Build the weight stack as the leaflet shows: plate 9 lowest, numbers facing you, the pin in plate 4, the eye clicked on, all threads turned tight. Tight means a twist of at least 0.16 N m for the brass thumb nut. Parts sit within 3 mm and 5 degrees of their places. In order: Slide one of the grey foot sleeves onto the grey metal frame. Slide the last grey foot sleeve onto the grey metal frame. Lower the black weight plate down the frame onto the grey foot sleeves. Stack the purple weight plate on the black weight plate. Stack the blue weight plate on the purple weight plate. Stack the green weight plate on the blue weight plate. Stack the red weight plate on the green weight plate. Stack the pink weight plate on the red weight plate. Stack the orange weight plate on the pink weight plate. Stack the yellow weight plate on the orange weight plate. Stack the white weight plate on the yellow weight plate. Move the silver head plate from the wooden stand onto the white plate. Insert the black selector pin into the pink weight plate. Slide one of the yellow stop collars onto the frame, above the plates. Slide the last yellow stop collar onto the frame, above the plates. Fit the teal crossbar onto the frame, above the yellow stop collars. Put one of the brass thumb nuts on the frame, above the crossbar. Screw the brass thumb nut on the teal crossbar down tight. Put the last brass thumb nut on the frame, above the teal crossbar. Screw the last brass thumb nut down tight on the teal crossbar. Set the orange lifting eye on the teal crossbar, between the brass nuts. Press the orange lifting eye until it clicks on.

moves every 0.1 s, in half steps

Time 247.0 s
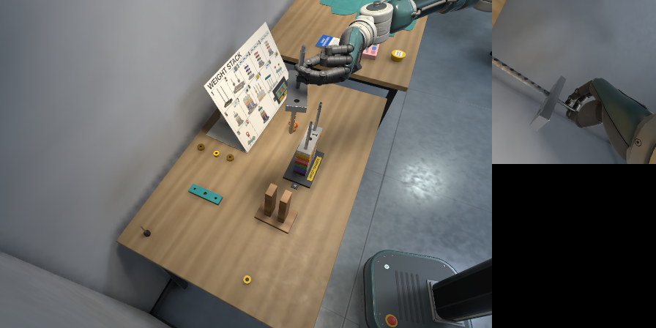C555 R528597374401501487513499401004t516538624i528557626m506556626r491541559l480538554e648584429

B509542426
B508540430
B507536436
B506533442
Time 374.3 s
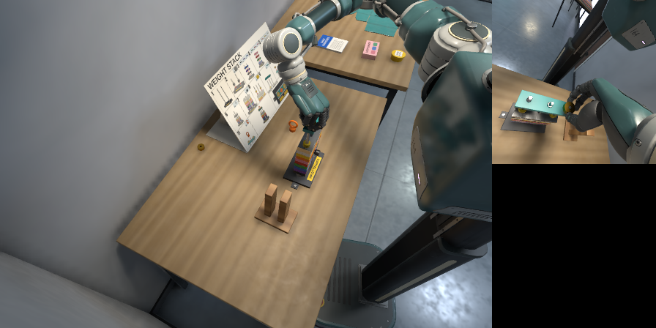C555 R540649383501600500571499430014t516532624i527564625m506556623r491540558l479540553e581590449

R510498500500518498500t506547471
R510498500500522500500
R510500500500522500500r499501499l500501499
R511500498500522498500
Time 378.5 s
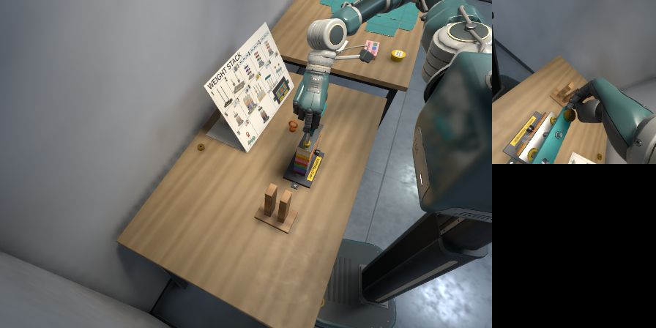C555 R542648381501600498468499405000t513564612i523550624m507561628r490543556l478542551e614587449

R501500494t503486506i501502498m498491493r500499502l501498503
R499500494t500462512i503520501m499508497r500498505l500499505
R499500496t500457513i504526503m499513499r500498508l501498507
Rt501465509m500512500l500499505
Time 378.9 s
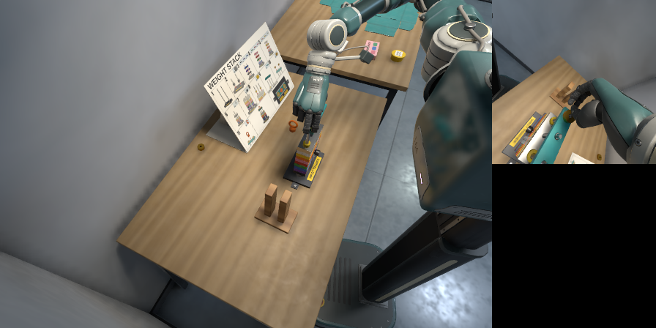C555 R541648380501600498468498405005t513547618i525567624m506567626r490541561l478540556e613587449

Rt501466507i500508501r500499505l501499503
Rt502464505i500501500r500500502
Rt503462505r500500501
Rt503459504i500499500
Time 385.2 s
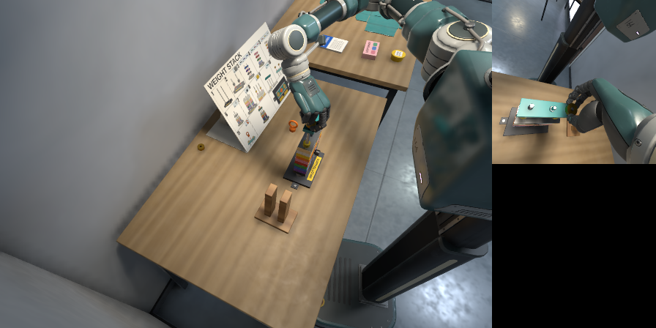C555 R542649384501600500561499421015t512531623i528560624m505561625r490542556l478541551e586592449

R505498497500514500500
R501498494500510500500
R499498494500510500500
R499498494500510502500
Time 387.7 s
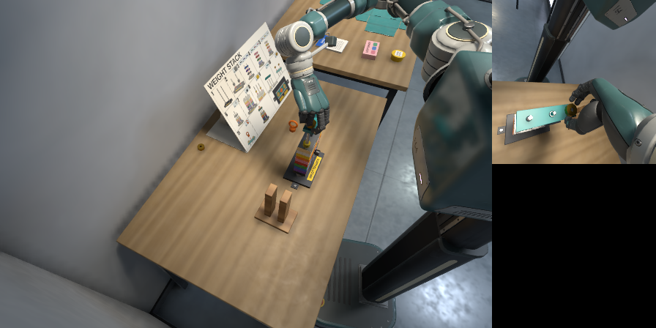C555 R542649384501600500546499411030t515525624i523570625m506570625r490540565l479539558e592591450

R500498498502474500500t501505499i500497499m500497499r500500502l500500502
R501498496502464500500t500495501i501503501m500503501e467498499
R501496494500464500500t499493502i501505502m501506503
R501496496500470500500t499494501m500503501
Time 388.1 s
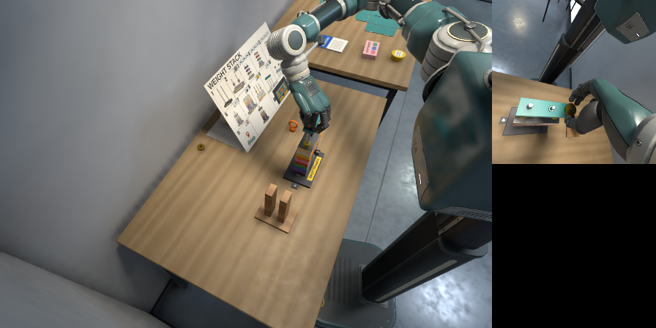C555 R541648384501600500566499425033t515523624i524571626m506571625r490540566l479539559e585591449

R502498498500480500500t500498500i500501500
R502500500500488500500t500501500
R502500498500494500500t500501500
hold
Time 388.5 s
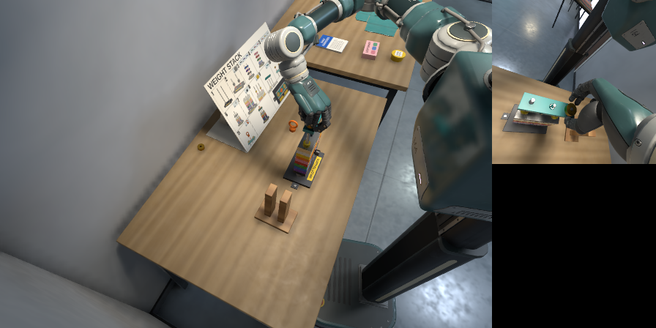C555 R542648384501600500572499430033t515523624i524571625m506571625r490540566l479539559e582591449

hold
R500500498
R501500494
R502500474
R501498457
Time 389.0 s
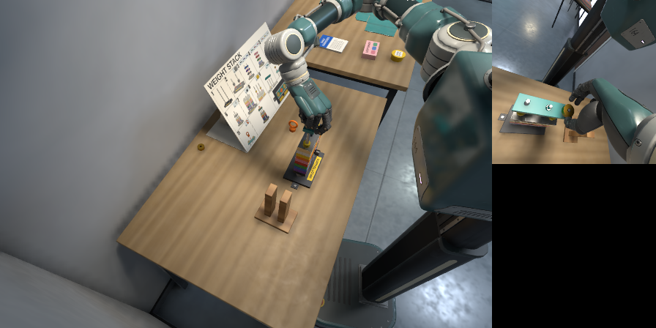C555 R542649381501600500572499430035t515521625i524571625m506571625r490540566l479539559e581592449

R507498479
R518500512t501502500
R533500526
R539500527t504504500
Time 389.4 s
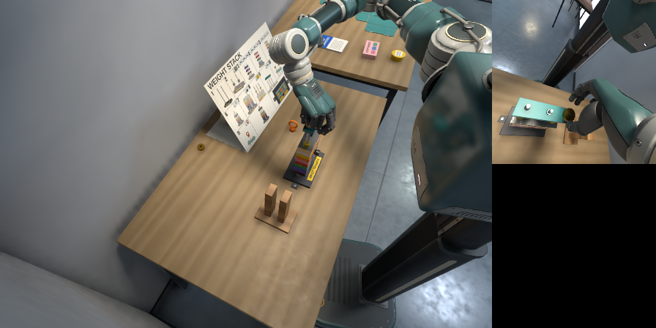C555 R545649383501600500572500430040t508516625i524571625m506571625r490540566l479539559e584592449

R523498534t509507500
R500498537t507511499
R477498530t502503499
R467500517t499499500
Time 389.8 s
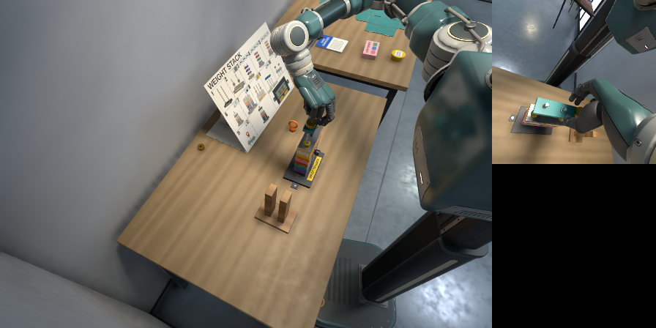C555 R544648391501600500572499430031t517525624i524571625m506571625r490540566l479539559e589591450

R470500497
R475500482502500500500
R474500472m499494499e464498494
R466500468m498490499
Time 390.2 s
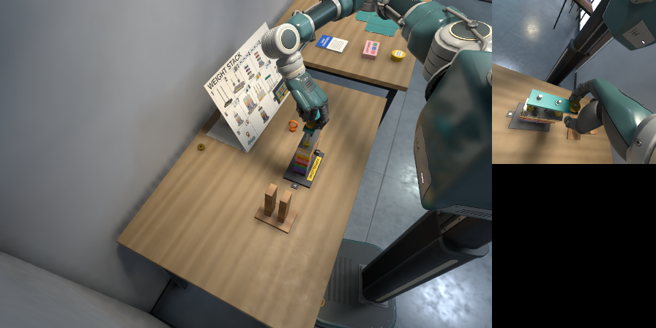C555 R540648387502600500572499431038t515523624i525574626m507579627r490540566l479539559e582592449

R461500473i500499500m498487498
R464500476i498493499m499488497
R503500466i497488499m500497499
R547500461i498487499m501503501
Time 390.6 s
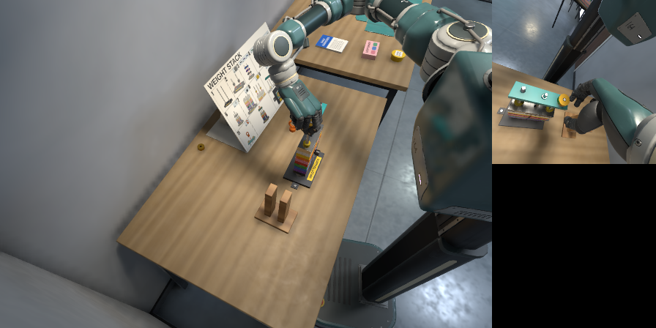C555 R537649381502600501572499431030t515523624i523570625m506566624r490540566l479539559e575592447

R557498484i499496499
R538498513i500501500
R531498525i501503500m500501500
R535500526
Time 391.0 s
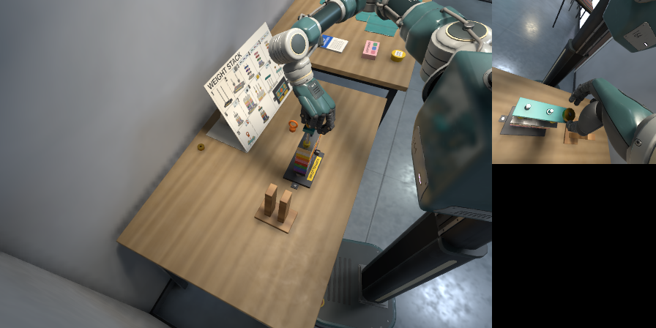C555 R545648383501600501572500430038t510517625i524569625m507570625r490540566l479539559e583592449

R523500534t509507500
R500498537t506509499
R477498530t502503500
R470500516t499500500
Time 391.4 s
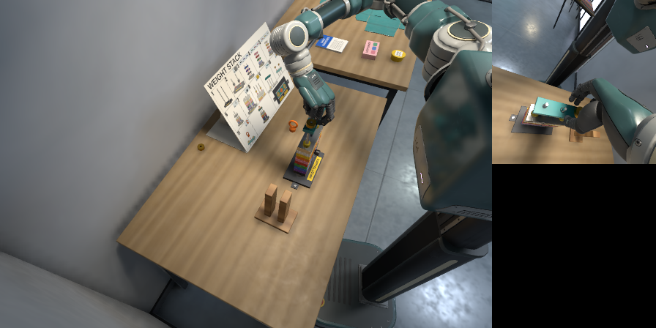C555 R544648391501600500572499430031t517524624i524570625m507570625r490540566l479539559e589591450

R472500498t498499500
R475500482
R472500471e462498494
R472500469m497491498
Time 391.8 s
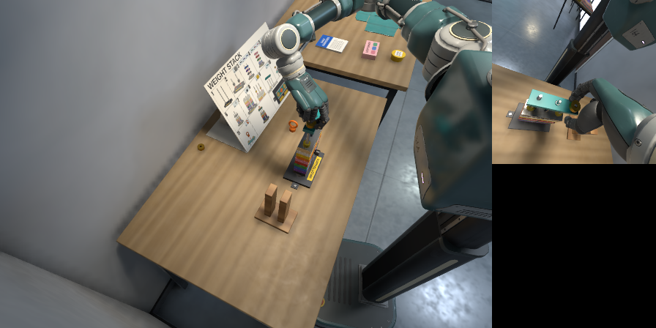C555 R540648387502600500572499431037t515524624i525573625m508578627r490540566l479539559e582592449

R493500474m497488497
R518500482i498496500m498489497
R521498490i497494499
R513498495i499497500m501502501
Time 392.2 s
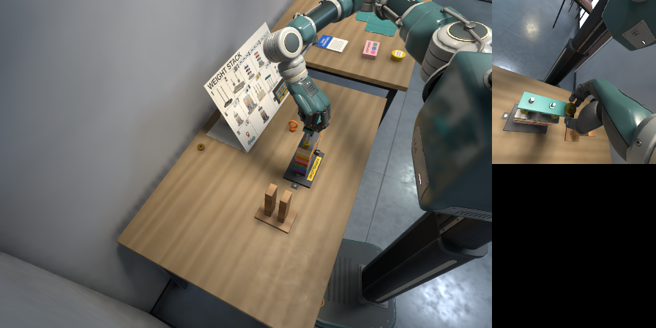C555 R541648384501600501572499430030t515524624i523570625m505567624r490540566l479539559e582591449

Ri500499500
Ri501501500m501503501
Rt500502500i500498500m500498500
R500502498t500505500i500496500m500495500
R502502498
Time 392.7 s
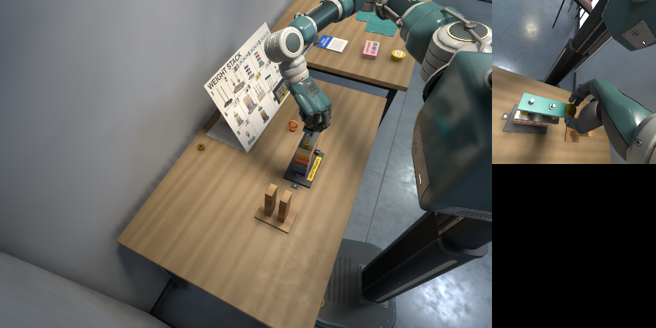C555 R542649384501600500572499430027t515526624i524568625m506567625r490540566l479539559e582592449

Rt500504500i500495500m500495500
Rt500499500i500495500m500498500
Ri500495500m500501500
Rt502520494i499492497m500491496r500500499l500500499
Rt504537485i497485494m499483492r500500497l501500497
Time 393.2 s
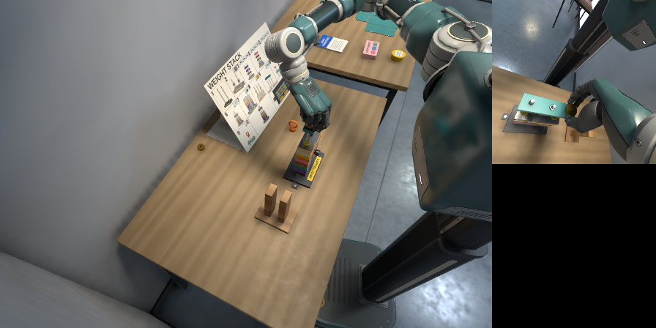C555 R542649384501600500572499430021t515528624i524563625m506564625r490540566l479539559e582592449

R500500498t504534486m499485493
Rt505536483i497483493m499483492r500500497l501501497
Rm500483492r500500497
Rt505537482i498481492m501482491r500500497l500500498
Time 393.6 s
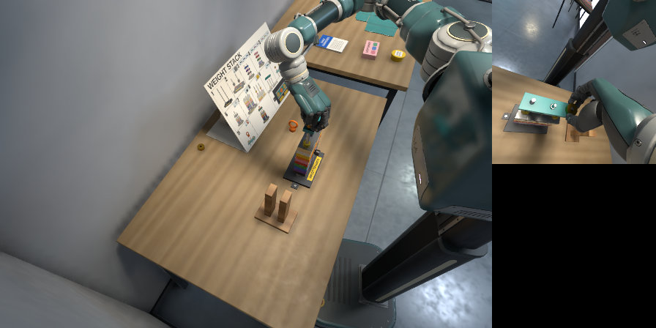C555 R542649385501600500572499430017t515530624i523563625m504562624r490540562l479540556e582592449

Rt506541478i497479491m501480490r500500497l500500498
Rt507545474i496477490m500477488r500500497l500500498
Rt506547471i495476488m498476487l500501498
Rr500501498l500501498
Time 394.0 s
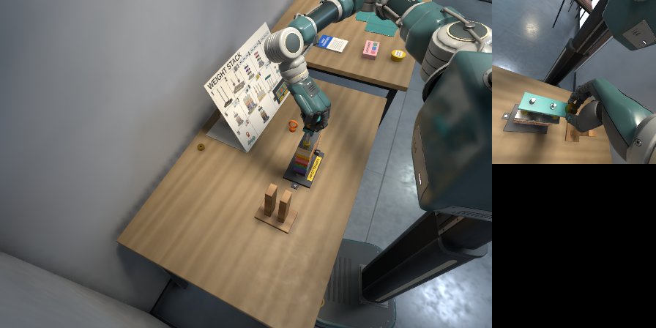C555 R542649385501600500572500430016t515531623i525562625m504561624r490540558l479540553e582592449

Ri494476489m501478488
R505498495500508500500i490480491l500501499
R505498495500518500500t506546472r499501499
R505498495500522500500i493477489l500501499
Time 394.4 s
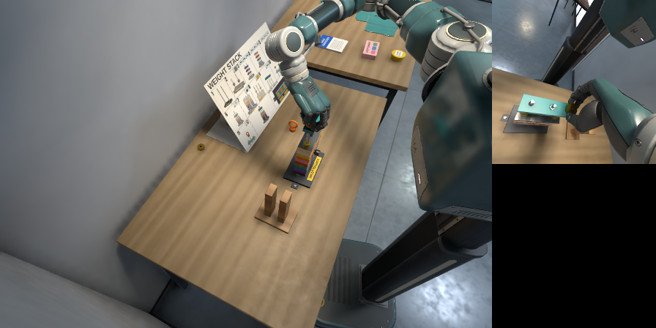C555 R542649384501600500567499426017t515531623i519564625m506561624r490541557l478541551e584591449

R505500497500524498500i501472488m499478488r500501499
R503500497500524500500
R503498497500522500500
R505500497500516500500m499479488r499501499
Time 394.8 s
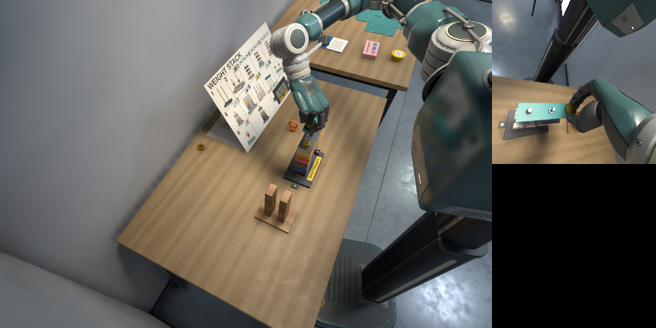C555 R541649384502600500553499416017t513531623i520564625m506561624r490542556l478542551e589591450

R505500497500512500500
R505498497500510500500
R505498497500508500500
R503500497500508500500
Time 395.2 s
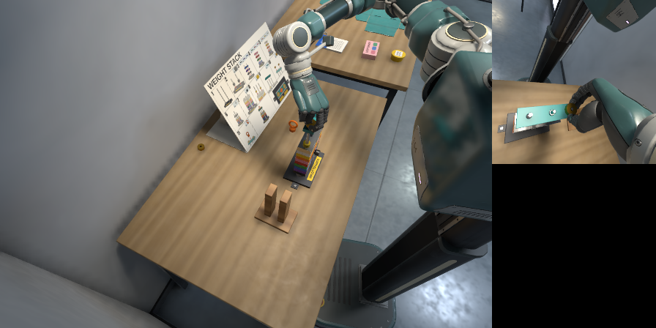C555 R542649384502600500547499412016t511531623i520564625m505561624r490543556l478542551e591591450

R503498497500508500500
hold
hold
R503500497502510500500
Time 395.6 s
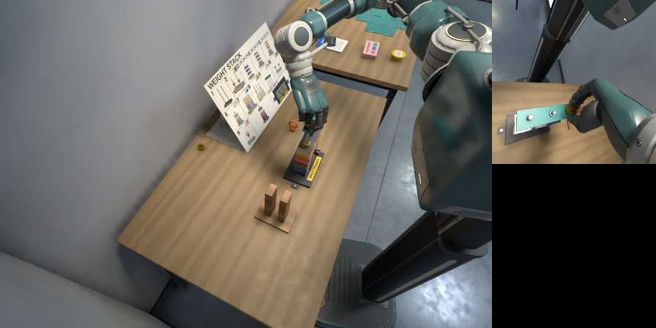C555 R542649384502600500544499410016t510531623i520564625m505561624r490543556l478542551e592591450

R503498497502520500500
R503498497500524500500
R503498497500524502500t514546472
R501498496500524502500
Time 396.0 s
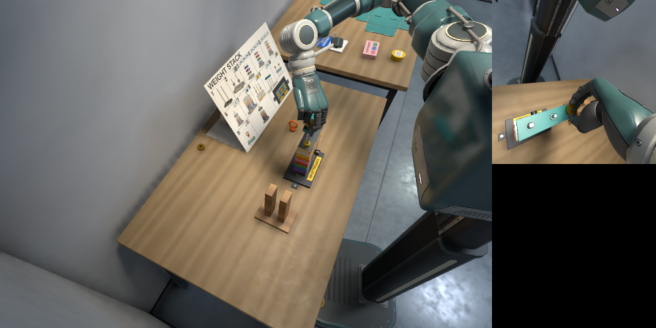C555 R542649384502600500529499404016t507532623i521563625m505562624r490543556l478542551e597590450

R501498496500524500500
R501498496502524500500t518546472i499475488m500478488
R501498496502522500500
R501498496500514500500
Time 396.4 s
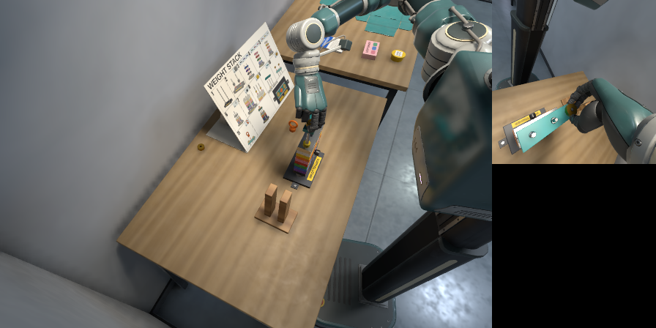C555 R541649384502600500513500401013t506532622i525561624m505560624r490543556l478542551e601589450

R505498497500506500500t519546472
Rt519546472m500482490
hold
Rt515529487i497493496m500498497
